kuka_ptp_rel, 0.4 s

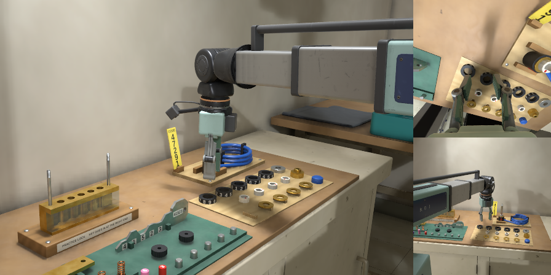R joints 18 85 144 139 0 -85 -44, 753 -232 63, 0 0 -100, 43 -90 0, 45. Torso joints 600. Base. Camera 159 579 412, 58 -77 -27, -79 -61 4

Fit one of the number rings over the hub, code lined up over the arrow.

PTP_REL {A1 -1.34, A2 -1.43, A3 -6.5, A4 -6.5, A5 -0.09, A6 1.45, A7 -0.60}
